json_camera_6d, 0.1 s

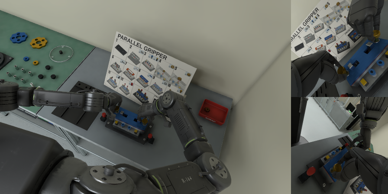R -3 106 858, -5 54 84, -99 -16 4, 12, tips 12 22 104, 13 55 106, 5 37 56, -9 33 51, -18 33 46. L -133 52 884, -6 54 84, -55 68 -48, 10, tips 13 -23 105, 12 -56 105, 5 -37 57, -8 -33 52, -17 -33 47. Base. Camera 876, 6 -54 -84
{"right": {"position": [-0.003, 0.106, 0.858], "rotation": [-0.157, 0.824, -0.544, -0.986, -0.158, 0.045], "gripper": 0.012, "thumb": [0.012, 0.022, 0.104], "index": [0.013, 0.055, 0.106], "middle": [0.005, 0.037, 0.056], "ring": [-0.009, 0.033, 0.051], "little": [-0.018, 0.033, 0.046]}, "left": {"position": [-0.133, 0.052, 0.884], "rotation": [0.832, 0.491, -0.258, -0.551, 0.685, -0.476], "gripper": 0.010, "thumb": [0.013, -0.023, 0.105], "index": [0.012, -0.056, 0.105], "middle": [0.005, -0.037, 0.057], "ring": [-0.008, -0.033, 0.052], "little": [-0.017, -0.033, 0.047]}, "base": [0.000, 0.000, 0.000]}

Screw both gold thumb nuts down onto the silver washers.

{"right": {"position": [-0.004, 0.106, 0.857], "rotation": [-0.709, 0.572, -0.413, -0.704, -0.613, 0.359], "gripper": 0.000, "thumb": [0.013, 0.032, 0.102], "index": [0.014, 0.046, 0.103], "middle": [0.005, 0.037, 0.055], "ring": [-0.009, 0.034, 0.050], "little": [-0.018, 0.034, 0.045]}, "left": {"position": [-0.134, 0.053, 0.884], "rotation": [0.354, 0.796, -0.490, -0.934, 0.272, -0.233], "gripper": 0.000, "thumb": [0.014, -0.040, 0.100], "index": [0.015, -0.040, 0.100], "middle": [0.005, -0.037, 0.055], "ring": [-0.008, -0.033, 0.050], "little": [-0.017, -0.033, 0.045]}, "base": [0.000, 0.000, 0.000]}
